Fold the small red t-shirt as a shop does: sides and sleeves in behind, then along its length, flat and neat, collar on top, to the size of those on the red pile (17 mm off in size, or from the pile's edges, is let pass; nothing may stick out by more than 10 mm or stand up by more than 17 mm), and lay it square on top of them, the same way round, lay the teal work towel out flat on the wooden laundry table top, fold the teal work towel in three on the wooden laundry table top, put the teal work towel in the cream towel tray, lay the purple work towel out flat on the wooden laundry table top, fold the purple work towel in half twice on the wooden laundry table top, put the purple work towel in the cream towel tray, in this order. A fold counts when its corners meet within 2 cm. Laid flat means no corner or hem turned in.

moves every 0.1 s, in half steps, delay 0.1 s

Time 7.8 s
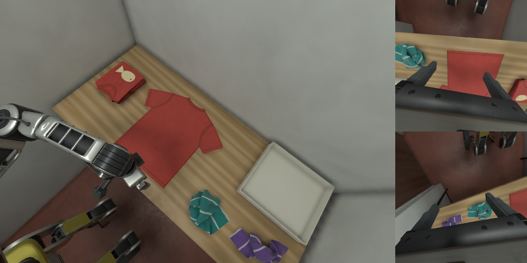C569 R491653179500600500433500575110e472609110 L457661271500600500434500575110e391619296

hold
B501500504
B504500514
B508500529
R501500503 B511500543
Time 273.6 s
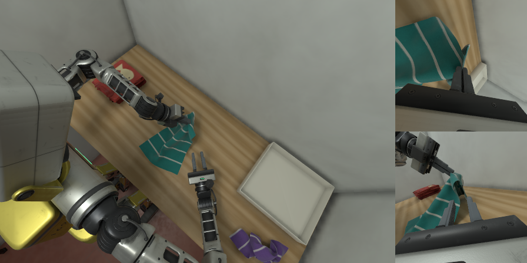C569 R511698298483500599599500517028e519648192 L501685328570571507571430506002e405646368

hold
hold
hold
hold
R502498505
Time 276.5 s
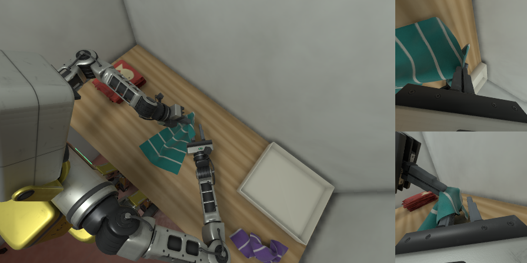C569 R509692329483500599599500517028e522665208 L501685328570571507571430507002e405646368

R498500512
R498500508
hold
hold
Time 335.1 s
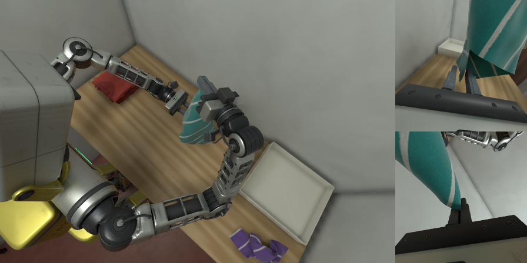C569 R507607329456518588413466463002e525662249 L509680333581518444443500418021e401635370

L500500500500500500496
hold
L500500500500500500497
hold
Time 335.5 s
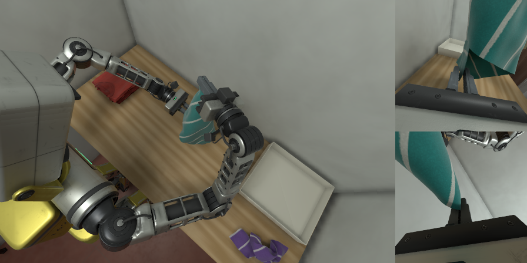C569 R507607329456518588413466463002e525662249 L509680333581517444443500418012e401635370

hold
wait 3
L500500500500500500503
L500500500500500500503
L500500500500500500497
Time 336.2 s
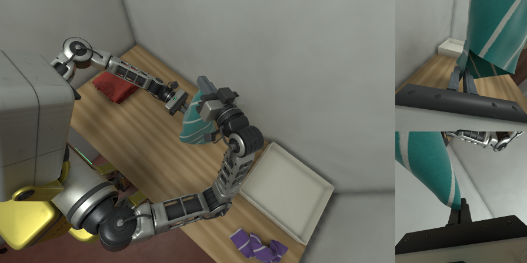C569 R507607329456518588413466463002e525662249 L509680333581517444443500418011e401635370

hold
hold
L500500500500500500497
hold
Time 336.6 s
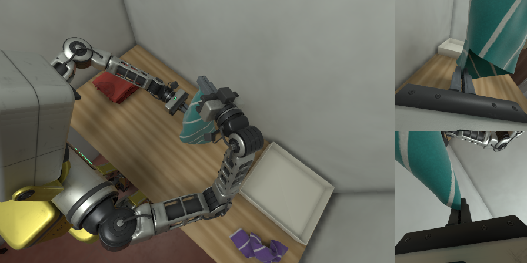C569 R507607329456518588413466463002e525662249 L509680333581517444443500418002e401635370

hold
hold
hold
L500500500500500500505
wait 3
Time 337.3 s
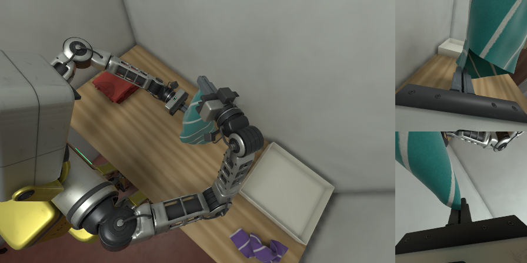C569 R507607329456518588413466463002e525662249 L509680333581517444443500418002e401635370

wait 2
Le510482494
Le519472490
Le520470488
R499500497 L497498501
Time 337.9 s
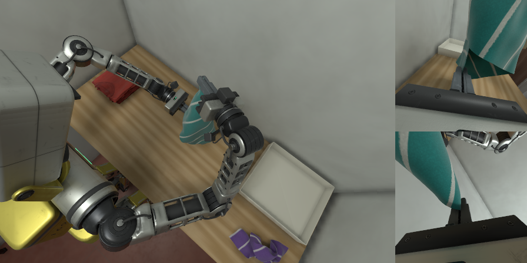C569 R507607329456518588413466463002e525662249 L509680333581517444443500418002e403632369

R498500495 L491496504504496505500
R498498490 L482494509510492507500
R499496486499502502500 L477492510511490508500
R500494482 L477492510512488511500
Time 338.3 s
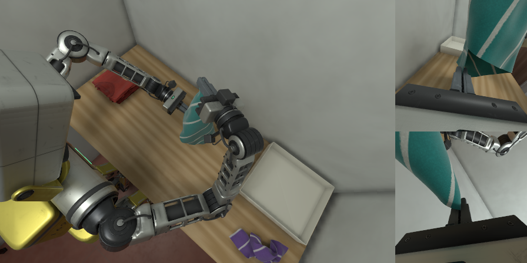C569 R507607327456518588413466464002e525662248 L506679334582523448446502416002e402627369

R501494480 L474490511514486512500
R500496478500502500500 L471488512516486513500
R502498474 L468486513518486514500
R504500471497502501500 L466486514519484515500
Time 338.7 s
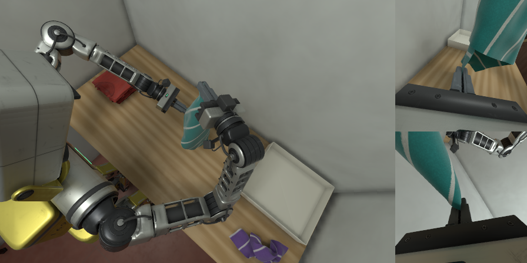C569 R507606323458517589413466465002e525662245 L500677336585535460455507411002e394622371

R507502470 L462486512519482515500
R508504468 L460484511518484516500e446526517
R510510464499502502500 L459482513518486516500e458500507
R512514461 L459480510514492516500
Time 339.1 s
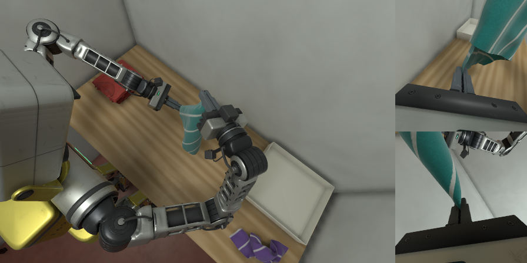C569 R508607316458518589413465466002e526663240 L492673339583550476465516408002e382624374

R512516459499502502500 L459478510508500515500
R512522461497502501500 L456478511501508514500e466448487
R512528461497502501500 L456476511501510512500e456486497
R510534464 L455474508500510513500
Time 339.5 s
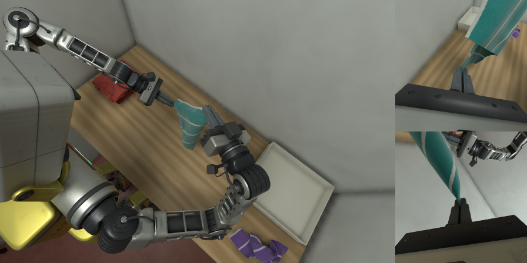C569 R511611307460519590412463469002e525666232 L482668341578559478462516409002e375614372

R509538466499502502500 L454472505500510513500
R508542468499504502500 L453474503500512513500
R504544471e475540483 L453474503500512513500
R501544476497502501500e472546501 L455472504500510513500
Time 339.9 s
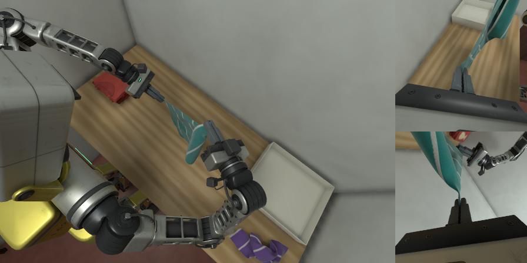C569 R512620300462519591412463471002e521674224 L472662342569566472453513413002e365616373

R497544480e468548517 L455472504500510513500
R493544483497502501500e466548525 L455472504501510514500
R491542486e466544530 L458472503501508512500
R489538490498502499500e466540530 L461472502501508512500
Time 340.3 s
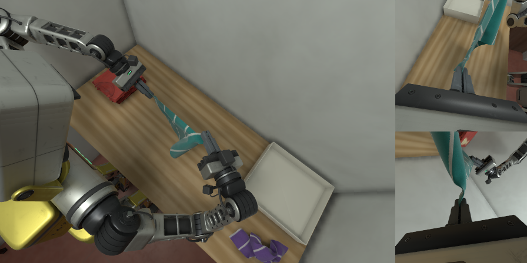C569 R511629296463519591412461473002e514685227 L463656342560573468445508417002e359615372

R486534493498502499500e468534526 L461472502501508512500
R485532494497502501500e472530519 L462474503501506512500
R486528497497502501500e475524514 L465474502502506510500
R486522497e476520508 L470476502502506510500
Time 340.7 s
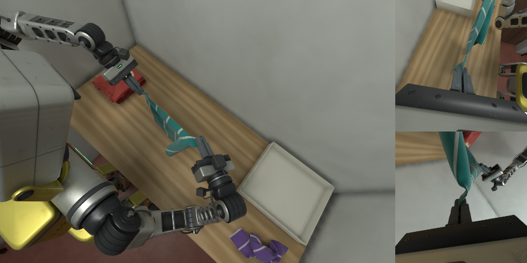C569 R508637295464520591412461474002e506693232 L455650341553577464440504420002e355614371

R486518497498502499500e479516500 L472478501501504507500
R486518497e483514498 L474480502501504507500
R488514498 L477482501501504507500
R492510498 L483484502500502504500
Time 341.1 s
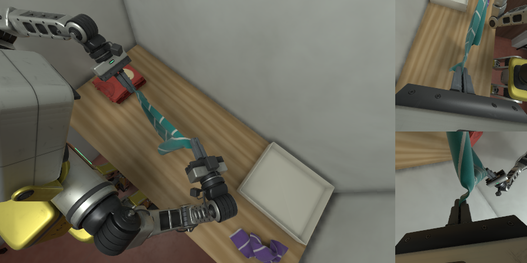C569 R504641295465520592412461475002e501697233 L449645340546580462436501423002e353612370

hold
hold
L499500506
hold
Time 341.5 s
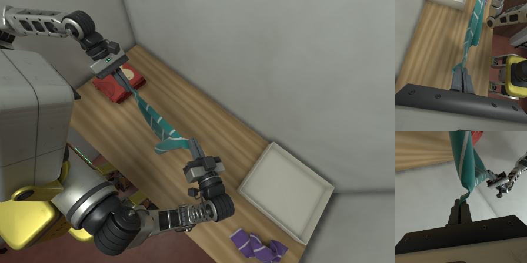C569 R502642295465520592412460475002e500699233 L447644340545581462435500424002e352612369

hold
hold
hold
hold
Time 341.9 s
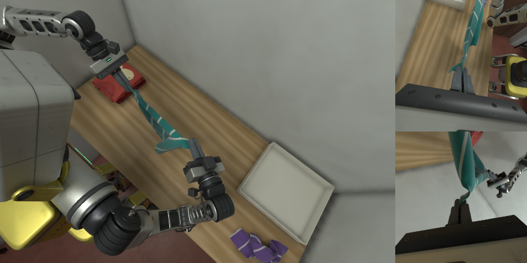C569 R502642295465520591412460475002e500699233 L447644340545581461435500424002e352612369

hold
hold
hold
hold
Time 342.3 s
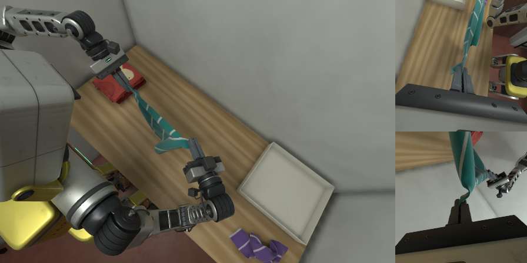C569 R502642295465520591412460475002e500699233 L447644340545581461435500424002e352612369

hold
hold
hold
hold
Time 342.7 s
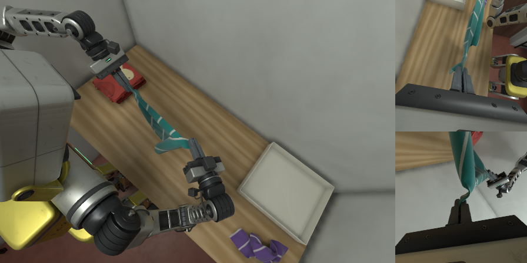C569 R502642295465520591412461475002e500699233 L447644340545581461435500424002e352612369

hold
hold
hold
hold
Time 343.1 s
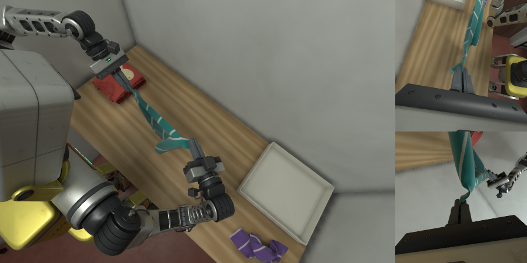C569 R502642295465520591412461475002e500699233 L447644340545581461435500424002e352612369

hold
hold
hold
hold
hold
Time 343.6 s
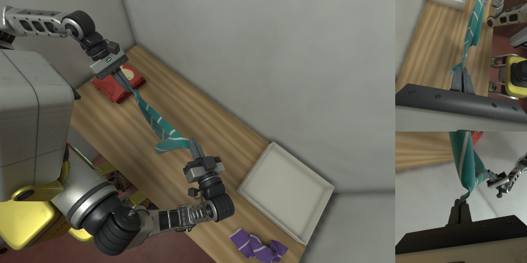C569 R502642295465520591412461475002e500699233 L447644340545581461435500424002e352612369

hold
R503500504498502504500 L511484501498494499500
R500500509497504505500 L523470499494488499500
R496500512497504505500 L530464495492486498500
R495500513497502505500 L532464494493486496500
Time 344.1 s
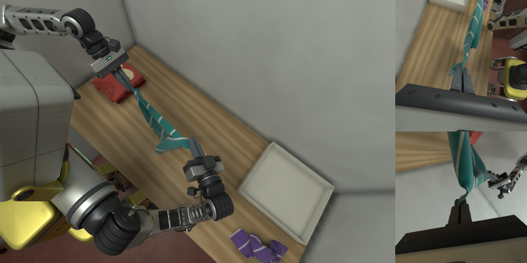C569 R502642296466520592412458477002e499699233 L449641340546580461438498421002e353610369

R495500513497502505500 L531464493493488496500
R495498513497502505500 L531464492493488496500
R493498514498502508500 L531466492493488496500
R493500514499504506500 L530466491493488496500e515478492
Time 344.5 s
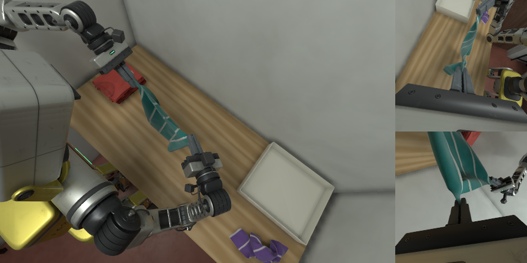C569 R502642298467521592413455479002e500699234 L455634338551577461445495417002e358607369

R493500514499504506500 L529466493493488496500e515476490
R493500512497502505510 L529466493493488496500
R495500513497502505500 L530466491493488496500
R495500513499502506518 L530466491493488496500
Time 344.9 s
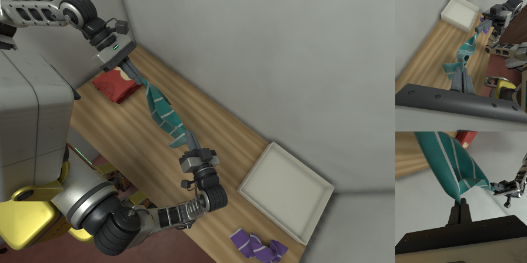C569 R500642302468521593415450482002e499699235 L461626336556574462452492413002e362602367

R493500512498502508500 L528464490493488496500
R493500512496502507500 L527466492493488496500
R499500506495504509500 L518478496492488498500
R505500498496504512500 L507492499492490503500
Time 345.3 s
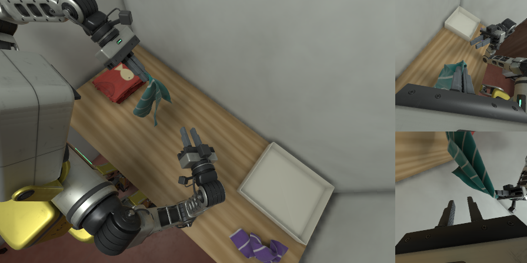C569 R499642305468521593418445484030e499699237 L468618334562570464461488409002e366598365

R507502495495502513500 L502498501491490504500
R508502493493502517503 L503496499490488506500
R508502493492504519500 L503496499488486505500
R509502491491504518500 L503496499488486505500
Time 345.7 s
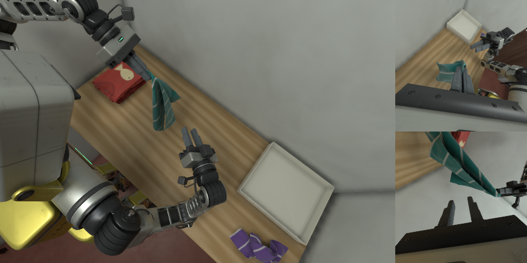C569 R500642304468521592424437488033e500699236 L470617334563569464469480407002e366597364

R509504491490504519500 L504496502488484505500
R511504492491504522500 L504496500487484507500
R511504492492504523500e497500501 L504496500486484509500
R509504491490504524503 L504496500485482508500
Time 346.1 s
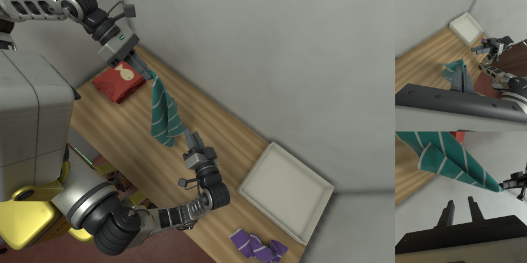C569 R502643302468523592434425496033e501698234 L470616334564569465481470406002e366596363

R508504493489504526500 L504496500485480508500
R511504492489506526500 L504494500485480508500
R511506492488506527500 L504494500483480507500
R509506491488506527500 L504494500482478509500
